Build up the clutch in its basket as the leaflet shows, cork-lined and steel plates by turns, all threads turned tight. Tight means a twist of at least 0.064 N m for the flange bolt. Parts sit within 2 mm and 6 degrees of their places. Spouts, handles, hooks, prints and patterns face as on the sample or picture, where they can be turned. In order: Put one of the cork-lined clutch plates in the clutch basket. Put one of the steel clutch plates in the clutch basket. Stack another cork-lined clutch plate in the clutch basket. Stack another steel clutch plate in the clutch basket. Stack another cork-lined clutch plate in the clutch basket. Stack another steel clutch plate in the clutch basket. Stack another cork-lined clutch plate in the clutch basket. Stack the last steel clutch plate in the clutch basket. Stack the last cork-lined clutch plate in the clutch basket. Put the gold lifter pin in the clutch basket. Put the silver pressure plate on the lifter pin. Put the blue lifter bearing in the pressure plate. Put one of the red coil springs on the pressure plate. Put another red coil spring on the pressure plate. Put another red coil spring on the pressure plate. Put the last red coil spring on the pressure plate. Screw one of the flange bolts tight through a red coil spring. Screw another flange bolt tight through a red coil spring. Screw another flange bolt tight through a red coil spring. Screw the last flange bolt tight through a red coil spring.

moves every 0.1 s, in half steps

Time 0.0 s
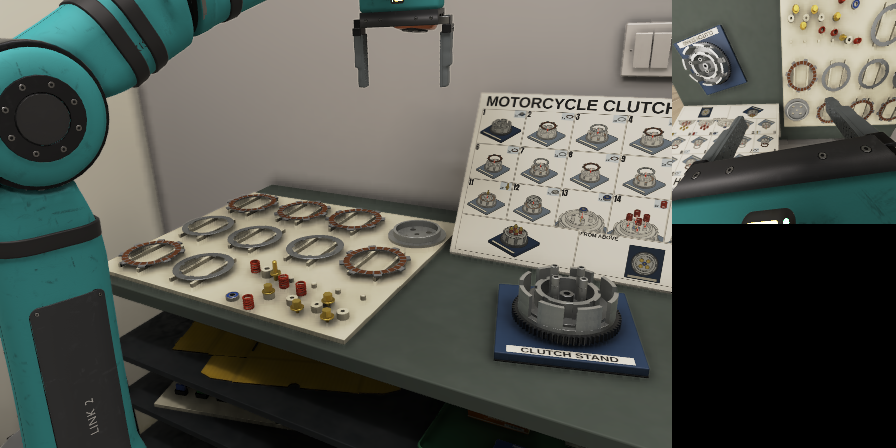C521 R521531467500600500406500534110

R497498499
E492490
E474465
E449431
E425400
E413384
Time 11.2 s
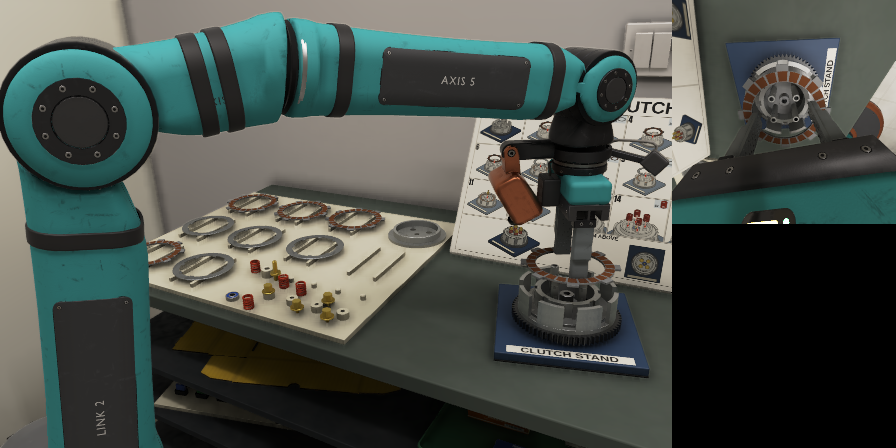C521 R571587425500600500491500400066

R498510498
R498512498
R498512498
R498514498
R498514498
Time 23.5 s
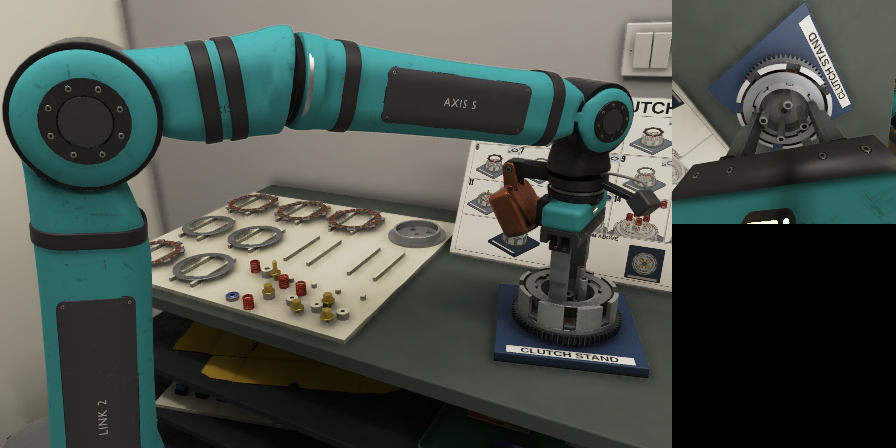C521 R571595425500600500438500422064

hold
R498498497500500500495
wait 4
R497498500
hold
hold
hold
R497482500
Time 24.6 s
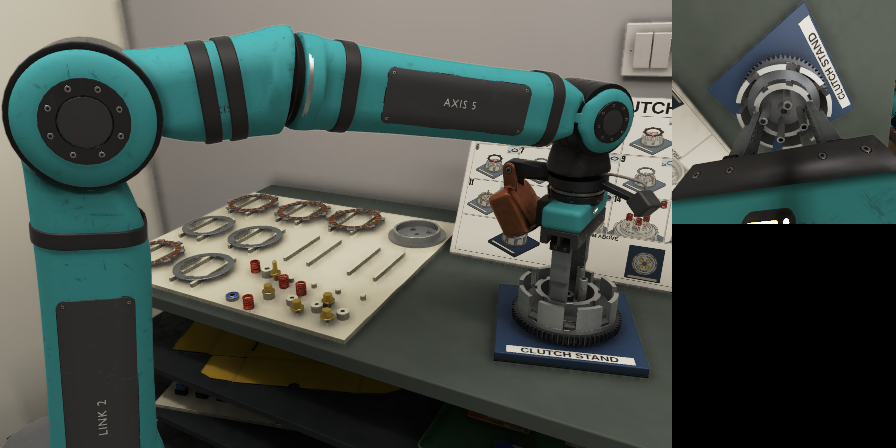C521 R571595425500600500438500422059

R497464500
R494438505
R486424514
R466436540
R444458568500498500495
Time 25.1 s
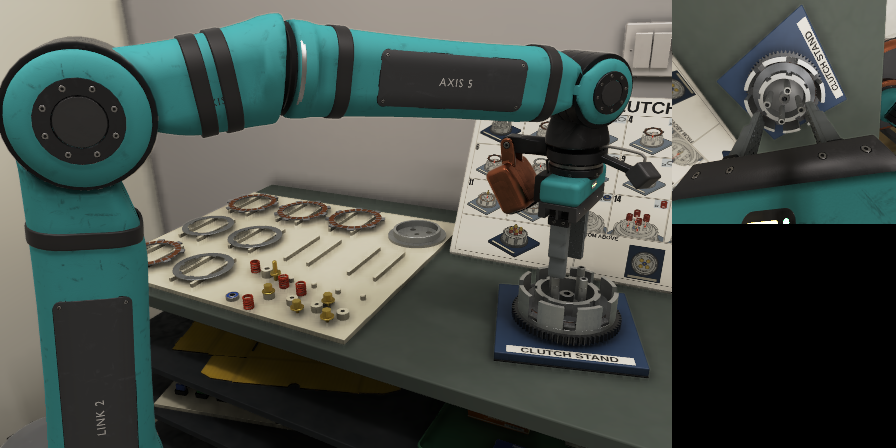C521 R569586427500600500438500422059

R425484593
R413500610500496500500
R408508616502496499500
R405512619502496499500
R404512622502496499500
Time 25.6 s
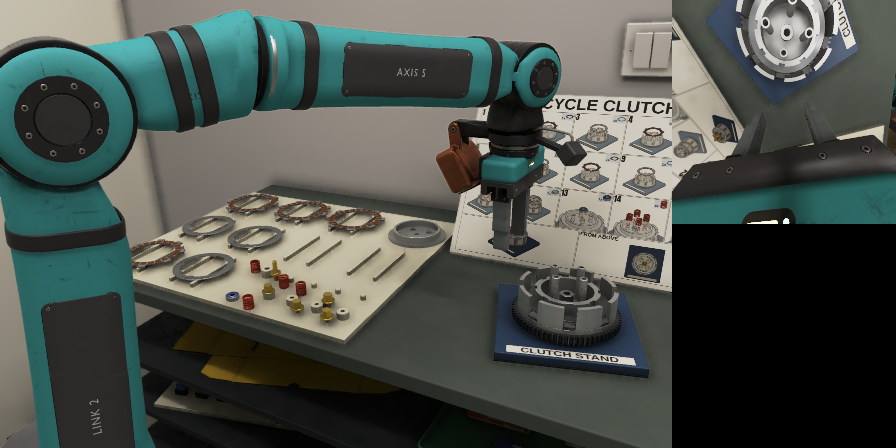C521 R555585446500600500439500421054

R405510623501496502500
R406512624501496502500
R408512624501496502500
R410514627
R412514627501496502500
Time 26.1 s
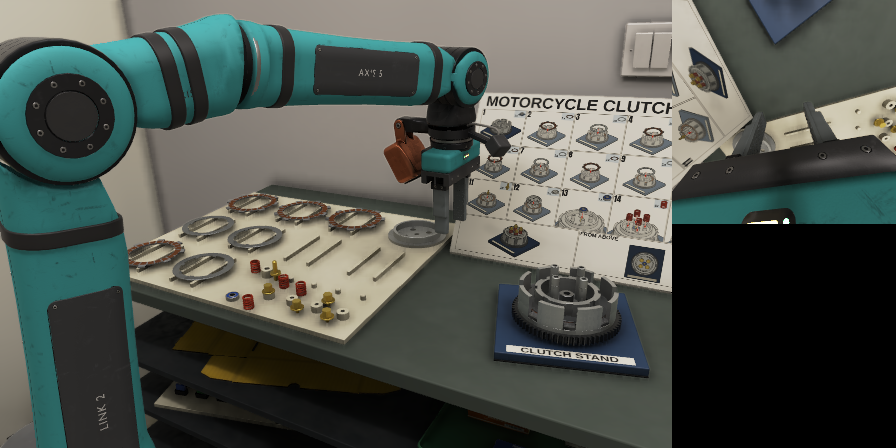C521 R538588470500600499441500419054

R414514629501496502500
R416512630503494500500
R416514631
R418514631502496499500
R418512632500496500500
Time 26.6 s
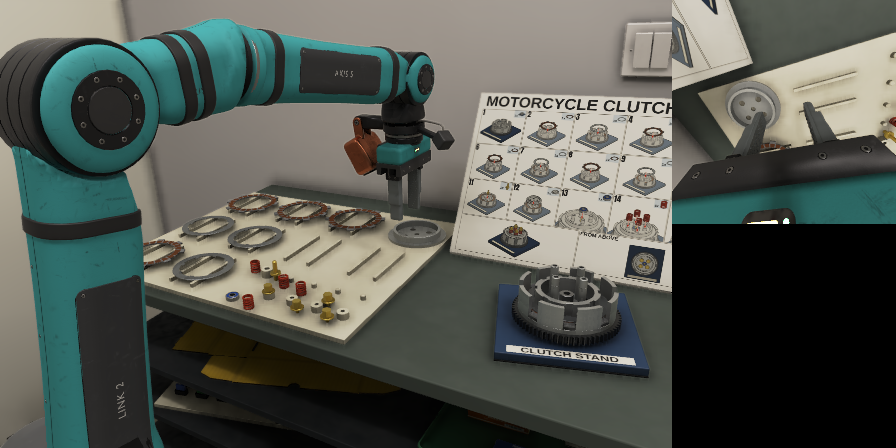C521 R522591494500600500444500417054

R419514633500496500500
R418516633501496502500
R421520630503496501500
R429530617
R439540600503496501500
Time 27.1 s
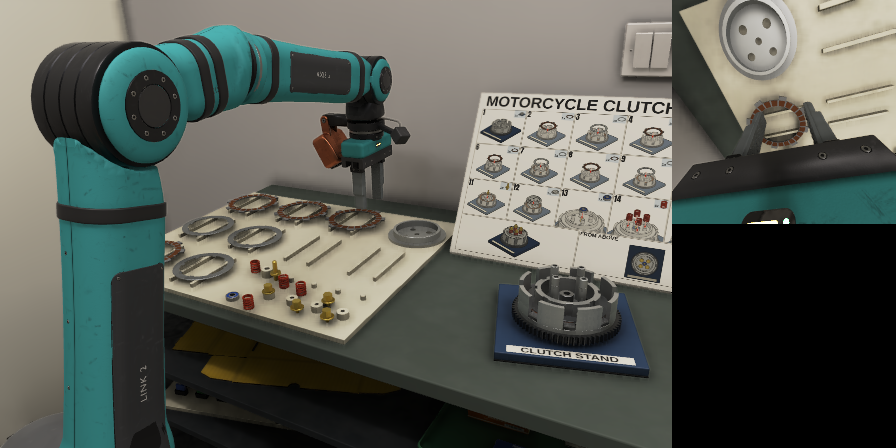C521 R507594519501600500446500416054

R454540573
R469534548
R483520525
hold
R497502502500500500500
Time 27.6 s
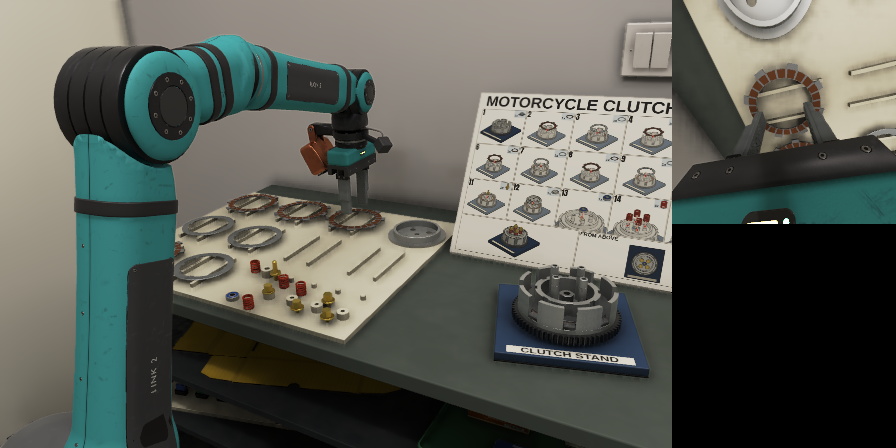C521 R501601529500600500447500415054

hold
hold
R499506498
R499514498
R499522498
R499526498
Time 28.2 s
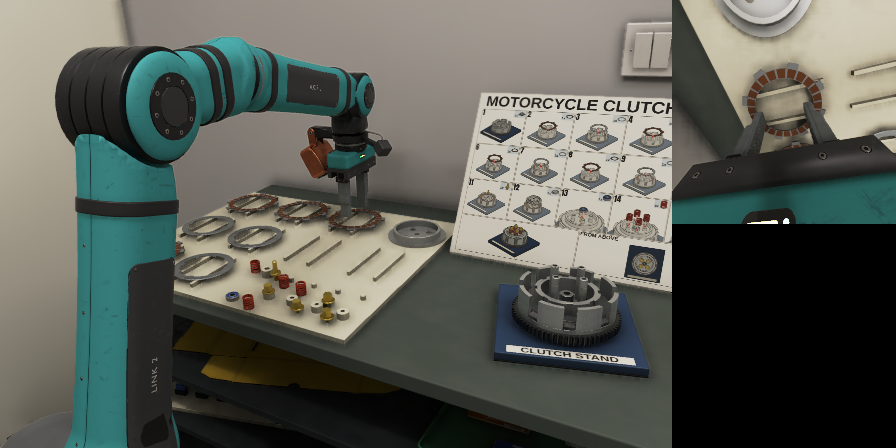C521 R501603529500600500447500415054

R499526498
R499524498
hold
R499508498500500500514
hold
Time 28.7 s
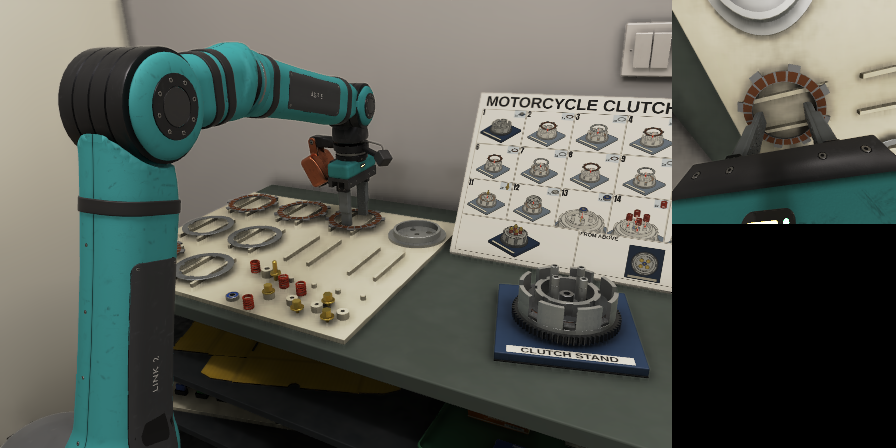C521 R501607529500600500447500415054

hold
R499498498
R499496498
R499482498
R499468498
R499456498
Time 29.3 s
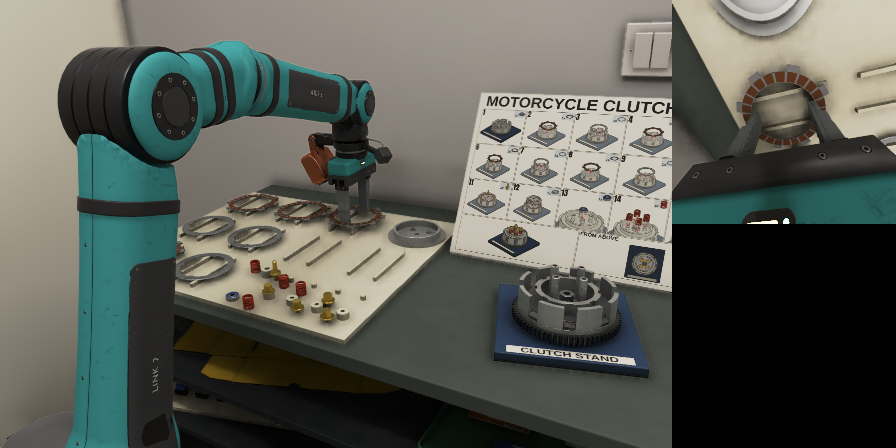C521 R501605529500600500447500415065

R499456498
R499468498
R499480498
hold
hold
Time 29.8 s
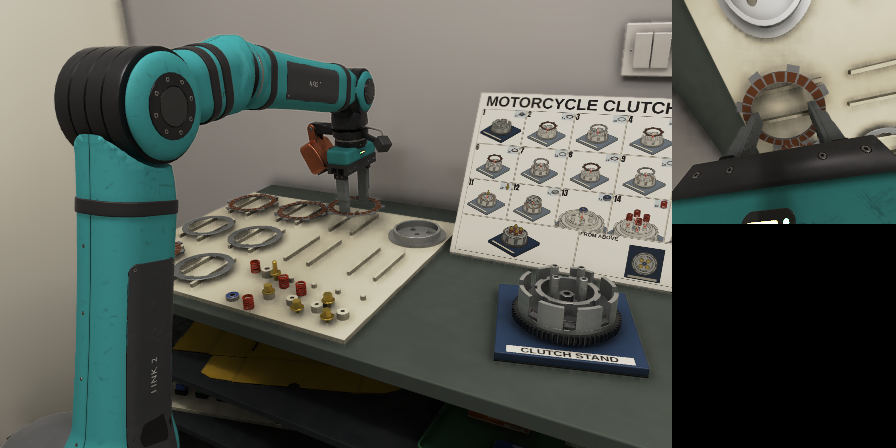C521 R501600529500600500447500415065

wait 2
R505486490
R515474474
R532456449500502500500
R549444424
R565440400500504500500
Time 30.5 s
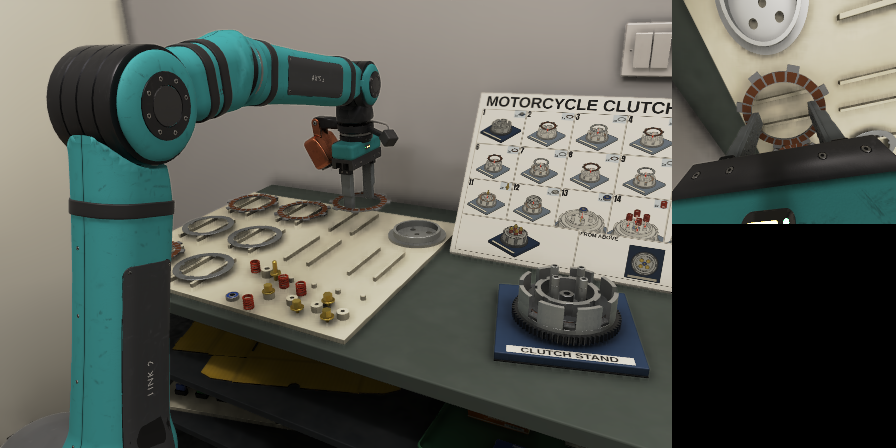C521 R505595523500600500446500416065

R574446386
R580462377500504500500
R582474373
R585484370499504498500
R585488367499504498500
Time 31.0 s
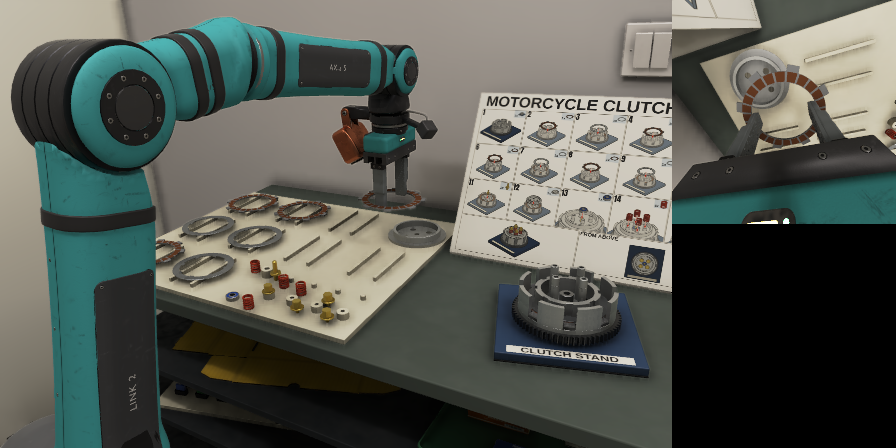C521 R520588501500600500444500417065

R585490368499504498500
R585490368499504498500
R585490369499504498500
R584490369499504498500
R584490368499504498500
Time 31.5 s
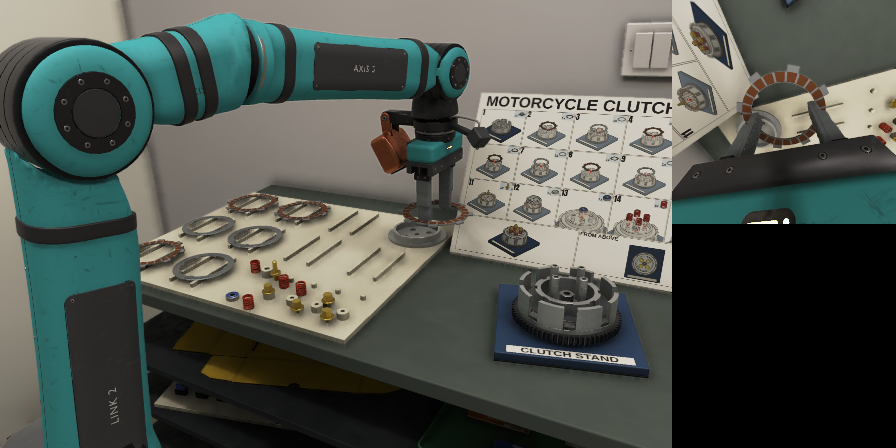C521 R536587477500600501442501418065

R583492368
R585492368499504498500
R586492369499504498500
R585490369499504498500
R585490368499504498500
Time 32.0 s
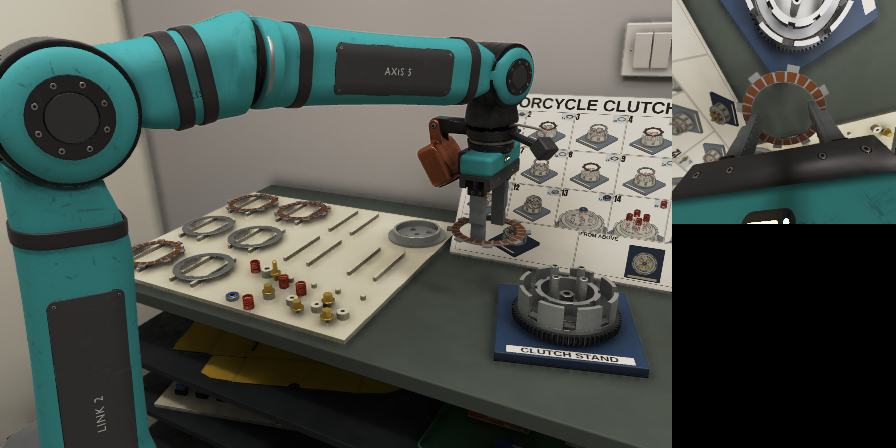C521 R553586452500600501440501420065

R585490370499504498500
R582492373
R573496387499504498500
R560504404
R542514433
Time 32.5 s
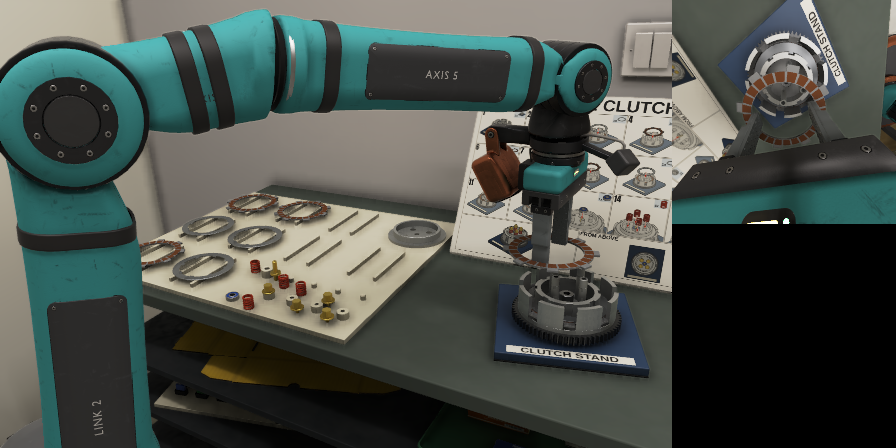C521 R568585430501600501439501421065

R525520460
R511518481
hold
hold
hold
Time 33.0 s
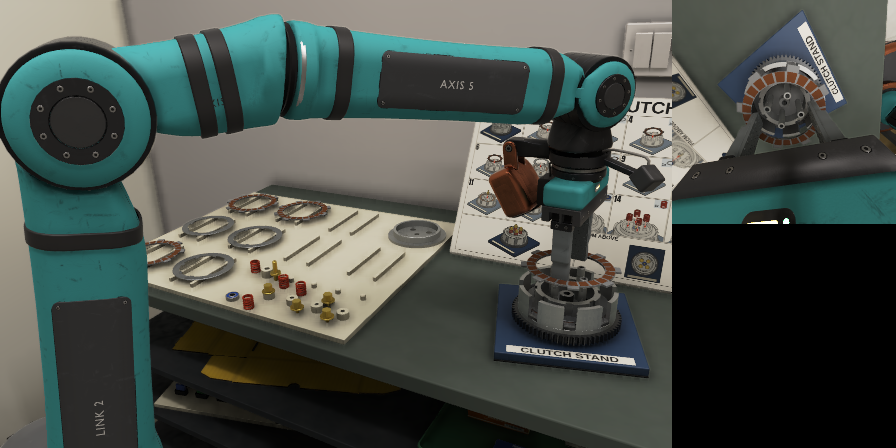C521 R571588425501600500438501421065

hold
R497498500
R497502500
R497504500
R497508500
R497510500
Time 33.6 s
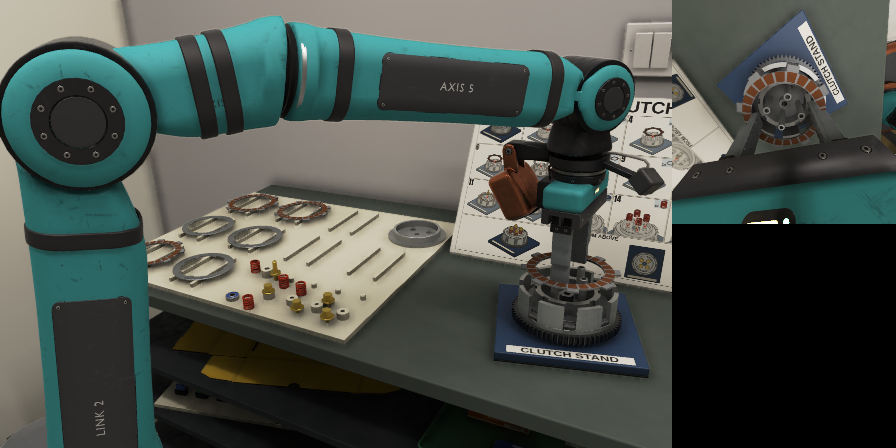C521 R571589425501600500438501421065

R497510500
R497510500
R499510498
R499512498
R499512498
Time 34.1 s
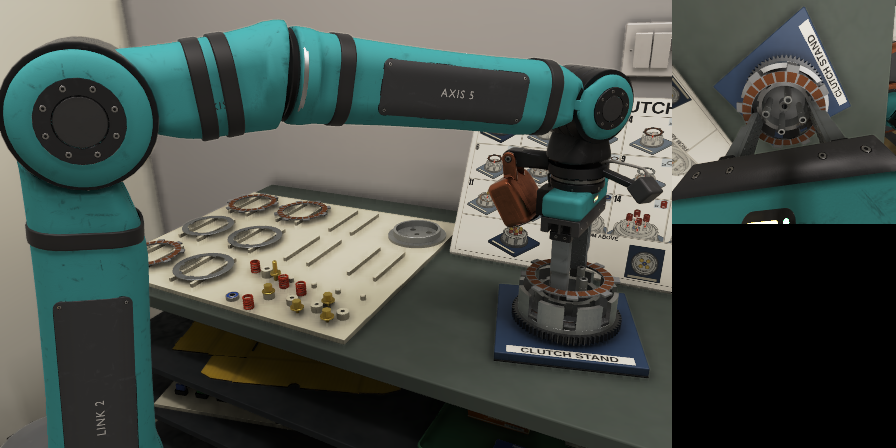C521 R571592425501600500438501421065

R496512498
R496512498
R497512500
R499510498
R499510498
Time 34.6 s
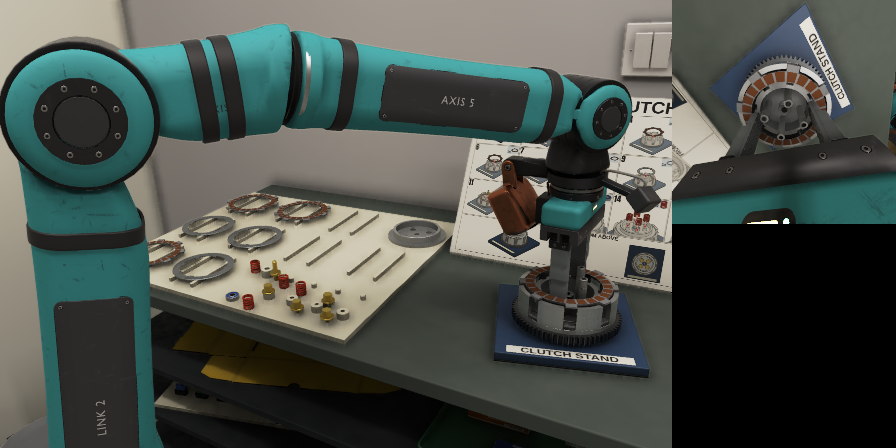C521 R571595425501600500438501421065

hold
hold
hold
R497498500500500500494
hold
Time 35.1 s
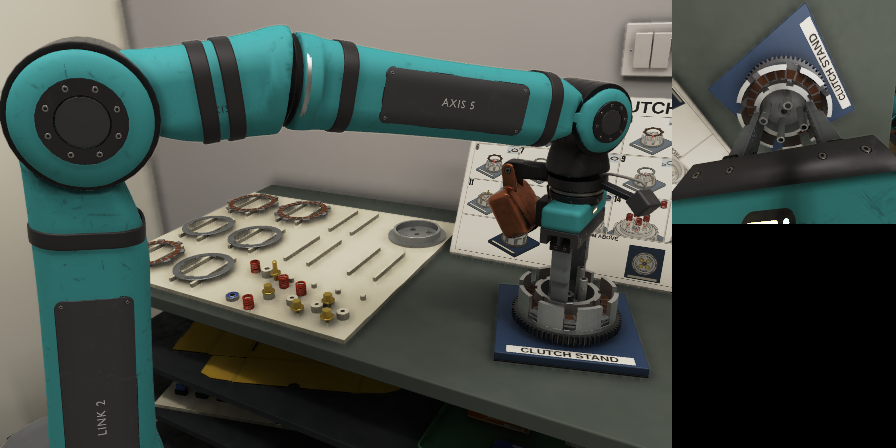C521 R571595425501600500438501421059

hold
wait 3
R497482500
R497464500
R492438503
R482424509
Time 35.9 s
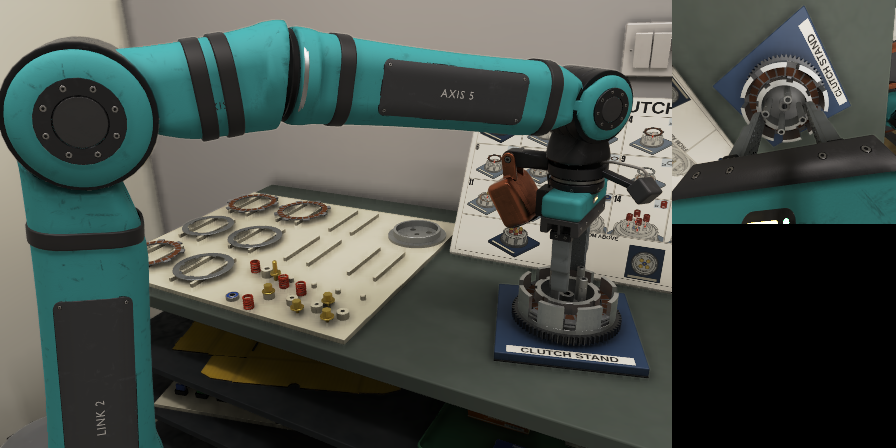C521 R571590425501600500438501421059

R455436530
R428458551500500500494
R400484571500498500500
R386498582
R378506588
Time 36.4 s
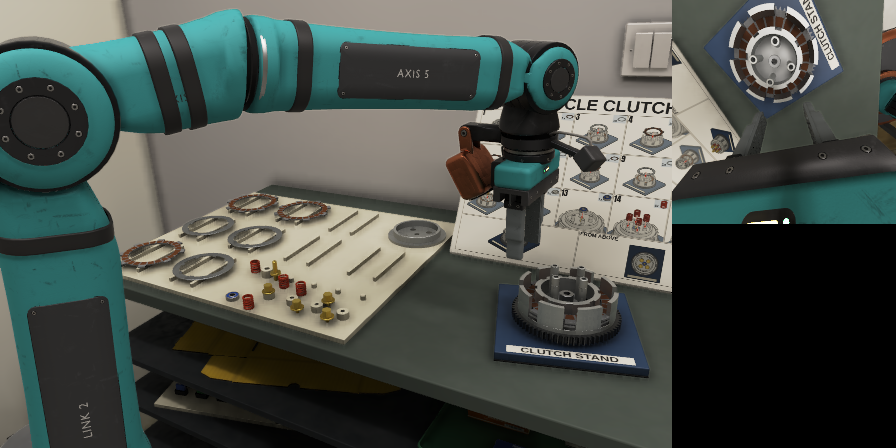C521 R556584436501600500439500421053

R375508590
R375510590501498502500
R374510589
R374510589
R372510590501498502500
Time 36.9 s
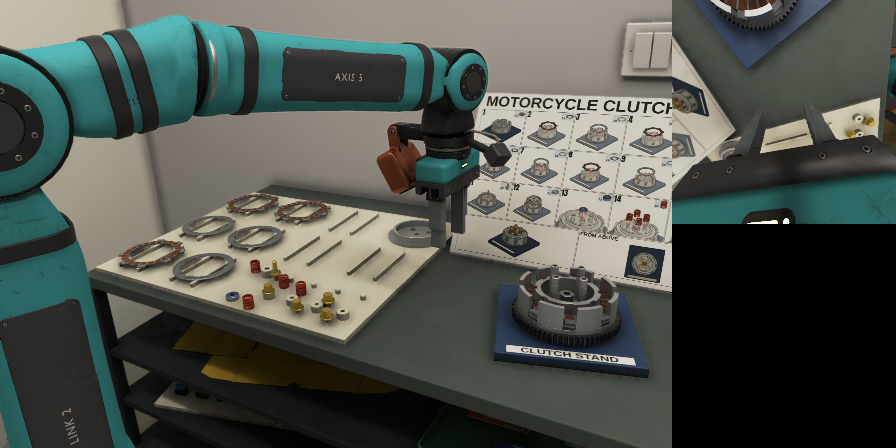C521 R533587453501600500439500420053

R372510590
R372510590
R373510591501498502500
R374512592
R374510592
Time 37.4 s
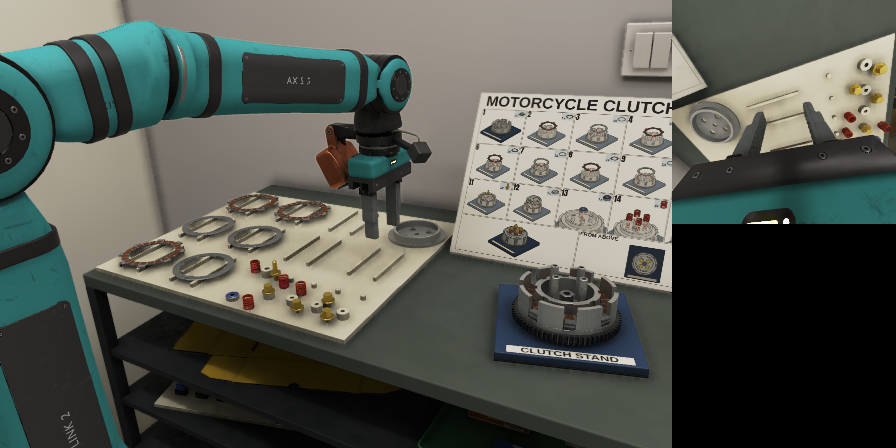C521 R510589470501600499440500420053

R374510592501498502500
R374510592
R374510591
R373510591503498500500
R373510591
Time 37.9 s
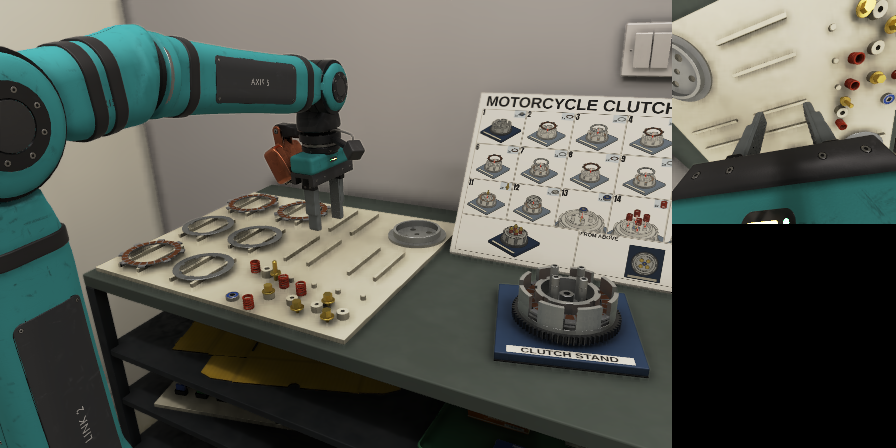C521 R486591488501600500441500419053

R373510591501496502500
R374512592
R376514592
R378520590
R390530580
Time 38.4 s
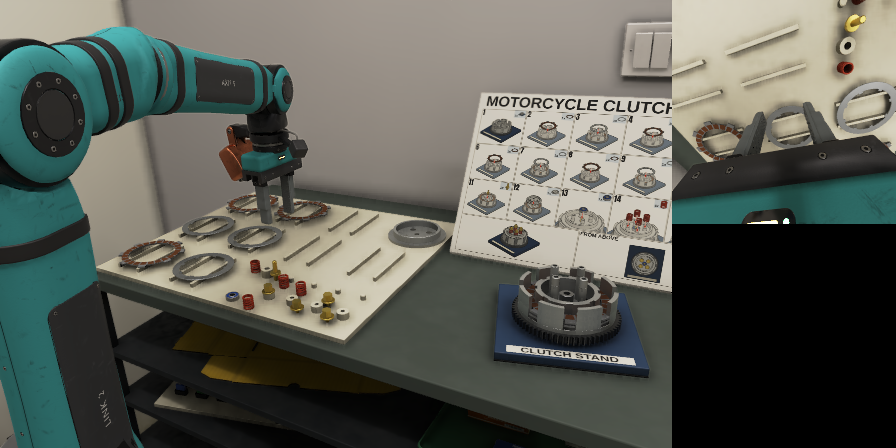C521 R463594505501600499442500418053

R407542569501498502500
R431542549
R454536532
R475522517
hold
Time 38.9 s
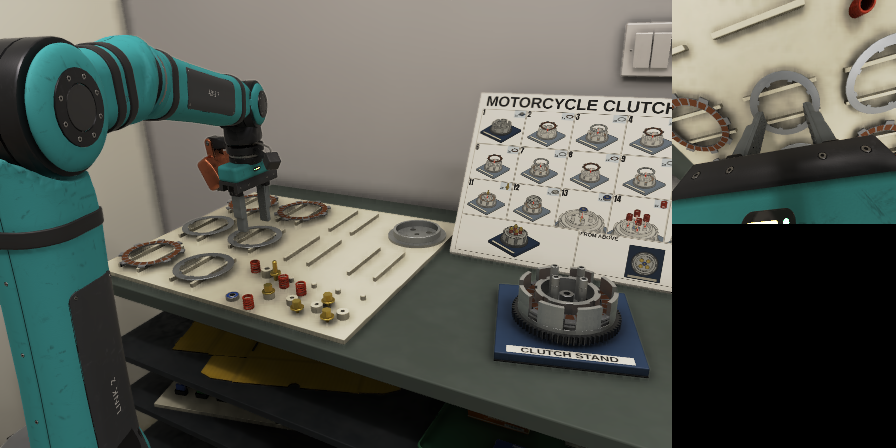C521 R452601513500600500443500418053

hold
hold
hold
R499506498
R499512498
R499522498
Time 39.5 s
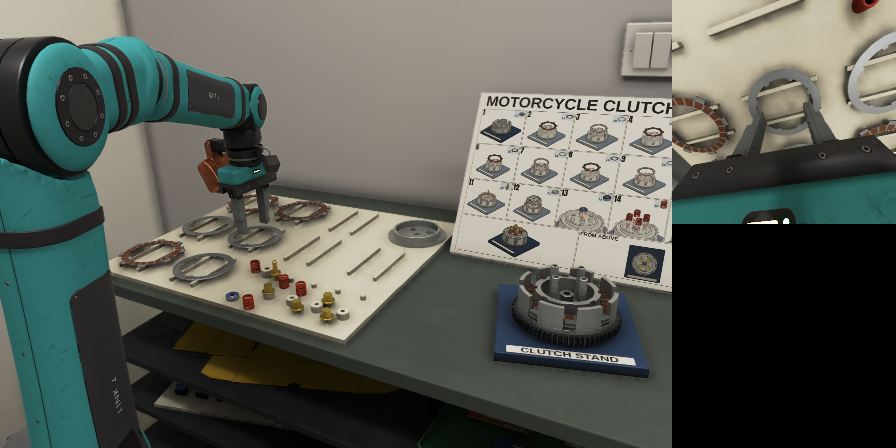C521 R452603513500600500443500418053

R499526498
R500526497
R500522497
hold
R499506498502500499514
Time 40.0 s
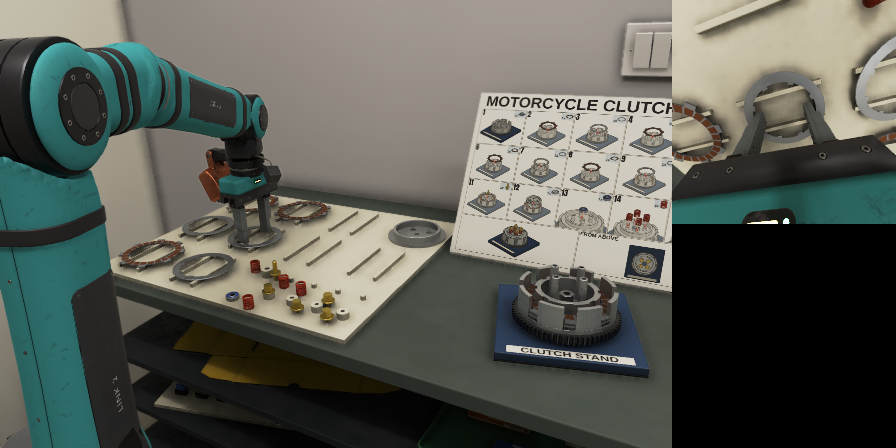C521 R452607513500600500443500418053

hold
hold
R500498497500500500500
R500496497
R500484497
R499470498
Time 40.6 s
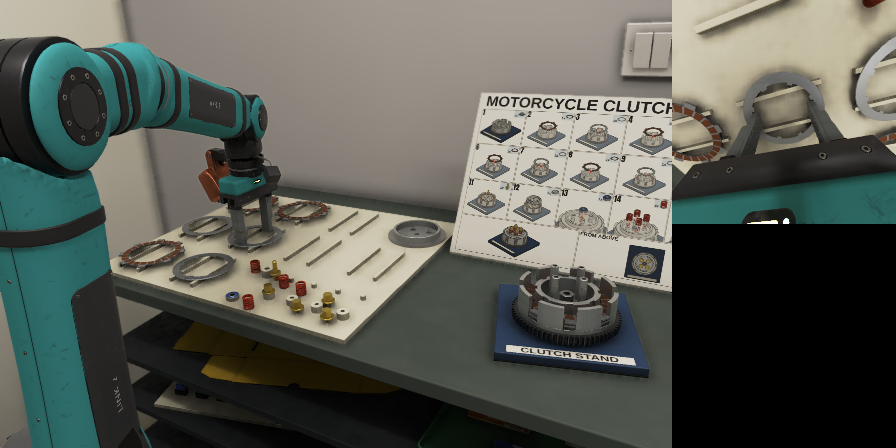C521 R451606513500600500443500418064

R499458498
R499458498
R500468497
hold
hold
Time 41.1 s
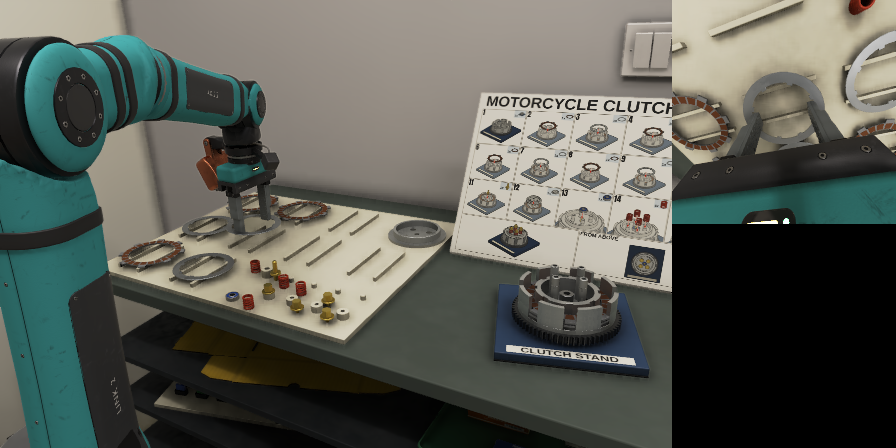C521 R451601513500600500443500418064

hold
hold
R509486491
R522474482
R548454464
R572440445500502500500
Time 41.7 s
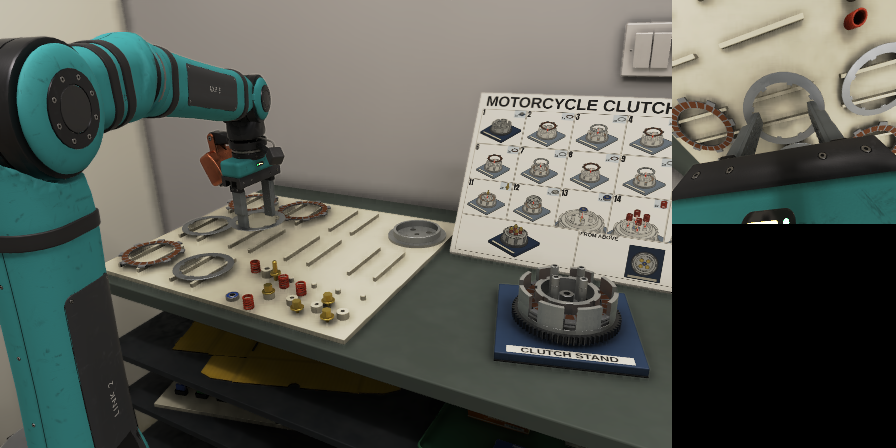C521 R455597510500600500443500418064

R593438430
R608446417
R616462411
R621474407499502498500
R624484405
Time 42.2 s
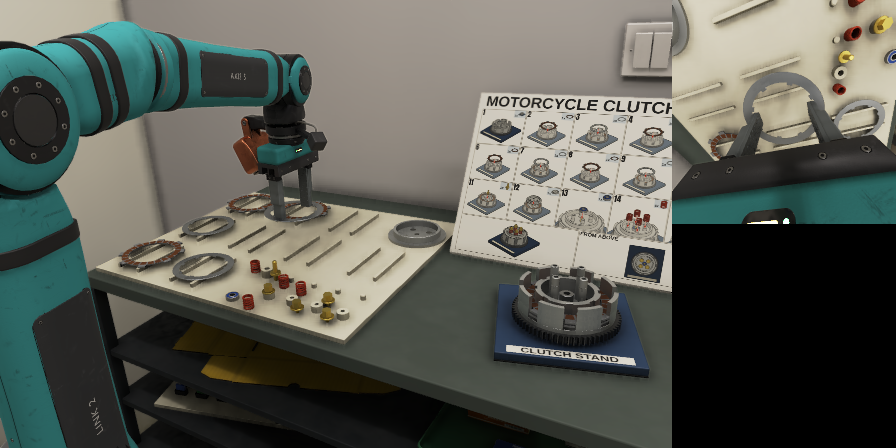C521 R476589495500600500442500419064

R625488406499502498500
R626492405
R626492404500502500500
R626492404
R626492404499502498500
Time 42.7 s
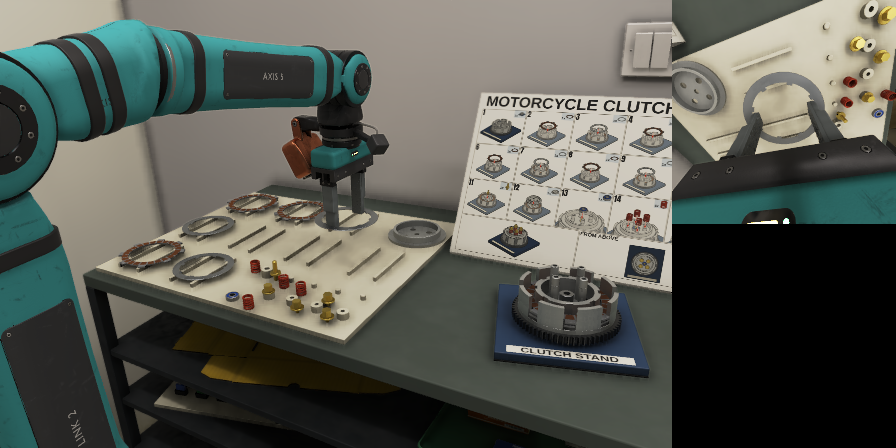C521 R499587478499600501441500419064

R625494404499502498500
R625494403
R625494403499504498500
R625492403
R624492405
